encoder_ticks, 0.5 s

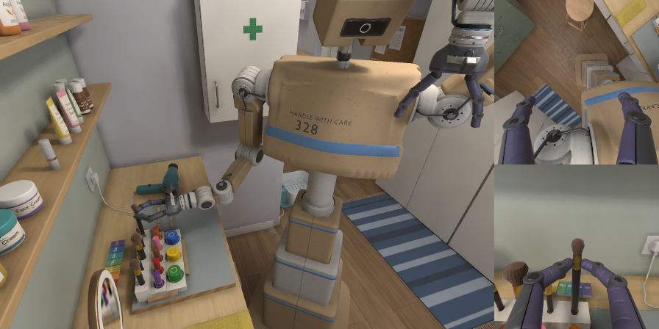R joints -14 1 11 89 41 6 103, 345 -568 972, 63 -78 -5, -78 -63 0, 9, tips 0 -13 146, 0 13 146. L joints -2 147 71 125 -74 77 -90, 170 228 1387, 0 0 -100, 0 -100 0, 126, tips 0 75 146, 0 -74 147. Torso joints 651. Base. Camera 844 52 1620, -78 -32 -54, -38 93 -1
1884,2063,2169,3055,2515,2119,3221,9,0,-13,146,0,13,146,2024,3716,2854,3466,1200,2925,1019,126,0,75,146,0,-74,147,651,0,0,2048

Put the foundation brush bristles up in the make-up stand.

1904,2060,2179,2986,2509,2162,3249,0,0,0,141,0,-5,138,2024,3716,2854,3466,1200,2925,1019,126,0,75,146,0,-74,147,651,0,0,2048
